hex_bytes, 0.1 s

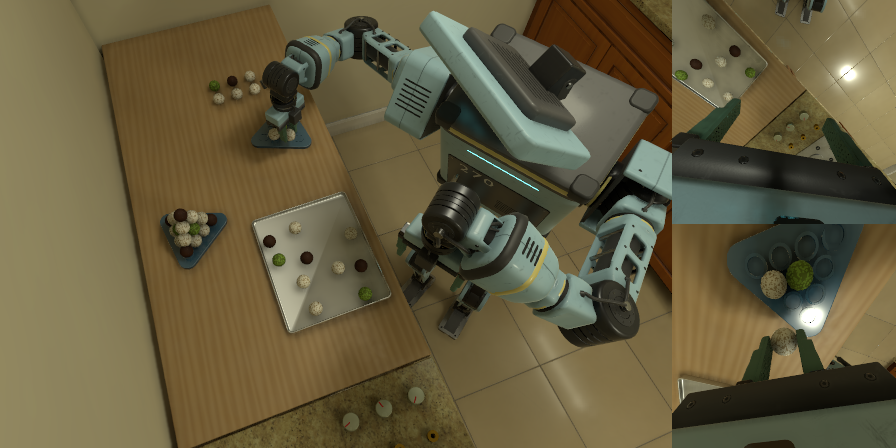R -143 1069 875, 0 100 0, 60 0 80, 33. L 172 825 351, 0 100 0, 79 0 -61, 110. Base. Camera 1151, 0 88 47, 100 1 0

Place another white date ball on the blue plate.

86B84B8168108087B0B86800800800800800800000800800800
